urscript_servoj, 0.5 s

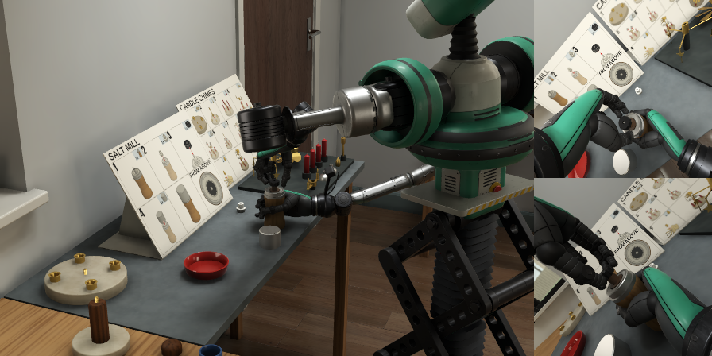R joints 33 -2 -76 63 76 19 39, 426 285 65, 2 99 -10, 100 -2 5, 0, tips 15 36 120, 20 59 123, 4 42 118, -12 52 119, -27 90 108. L joints 81 72 -95 132 37 -78 91, 423 244 139, -1 0 -100, -93 -37 1, 34, tips 14 -22 124, 23 -71 126, 6 -72 125, -10 -40 61, -21 -39 55. Torso joints 292. Base. Camera -1098 1409 899, 75 -56 -37, -60 -80 0
servoj([0.5767, -0.0299, -1.3245, 1.0943, 1.3264, 0.3283, 0.6839]) # right
rq_move(255) # right
set_thumb([0.015, 0.036, 0.120]) # right
set_index([0.020, 0.059, 0.123]) # right
set_middle([0.004, 0.042, 0.118]) # right
set_ring([-0.012, 0.052, 0.119]) # right
set_little([-0.027, 0.090, 0.108]) # right
servoj([1.4127, 1.2507, -1.6653, 2.3086, 0.6524, -1.3666, 1.5856]) # left
rq_move(164) # left
set_thumb([0.014, -0.022, 0.124]) # left
set_index([0.023, -0.071, 0.126]) # left
set_middle([0.006, -0.072, 0.125]) # left
set_ring([-0.010, -0.040, 0.061]) # left
set_little([-0.021, -0.039, 0.055]) # left
set_torso([0.292])
set_base([0.000, 0.000, 0.0000])

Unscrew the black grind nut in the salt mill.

servoj([0.5735, -0.0296, -1.3180, 1.0971, 1.3310, 0.3219, 0.6720]) # right
set_thumb([0.018, 0.064, 0.108]) # right
set_index([0.020, 0.043, 0.118]) # right
set_middle([0.005, 0.038, 0.114]) # right
set_ring([-0.012, 0.051, 0.120]) # right
set_little([-0.027, 0.085, 0.109]) # right
servoj([1.4200, 1.4598, -1.6550, 2.1967, 1.1671, -0.7187, 0.3242]) # left
rq_move(166) # left
set_thumb([0.014, -0.023, 0.124]) # left
set_middle([0.007, -0.071, 0.125]) # left
set_ring([-0.010, -0.040, 0.065]) # left
set_little([-0.022, -0.039, 0.058]) # left
set_base([0.000, 0.000, 0.0002])
